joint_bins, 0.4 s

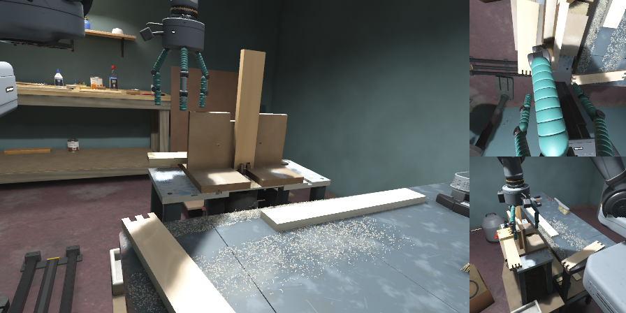R joints -2 -44 28 102 -16 60 -19, 471 266 188, 0 -1 -100, 75 -66 1, 118. Torso joints 838. Camera 284 -440 265, 43 86 -27, 90 -42 8

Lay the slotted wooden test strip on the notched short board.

111 129 176 106 139 97 128 235 128
